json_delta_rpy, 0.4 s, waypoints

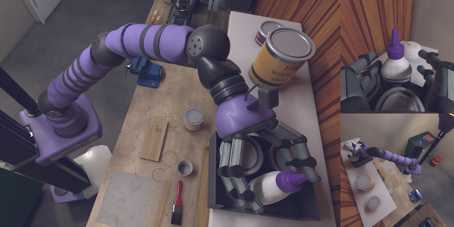R 355 -629 641, -16 -96 -23, -99 17 0, 84, tips 19 -50 146, 18 50 147, -18 51 147, -18 -51 147. Camera 181 -572 949, 30 38 -87, 84 -55 5

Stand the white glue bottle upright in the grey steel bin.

{"arm": {"position": {"x": 8.9, "y": 50.5, "z": 7.8}, "thumb": {"thumb_x": 0.2, "thumb_y": 0.1, "thumb_z": 0.3}, "index": {"index_x": 0.0, "index_y": 0.4, "index_z": 0.0}, "middle": {"middle_x": 0.0, "middle_y": -0.4, "middle_z": 0.0}, "ring": {"ring_x": 0.0, "ring_y": 0.5, "ring_z": 0.0}}}
